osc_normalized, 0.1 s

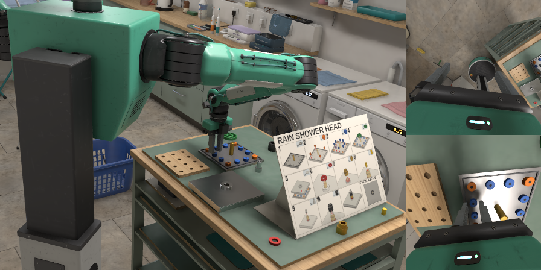R 538 -255 50, 0 0 -100, 82 -57 0, 27. L 610 294 406, 0 0 -100, 0 -100 0, 110. Base. Camera -1070 -595 837, 89 22 -41, 27 -96 7

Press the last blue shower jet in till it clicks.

[0.001, 0.002, -0.004, 0.000, 0.000, 0.000, 0.51, 0.000, 0.000, 0.000, 0.000, 0.000, 0.000, -1.00, 0.000, 0.000, 0.000]
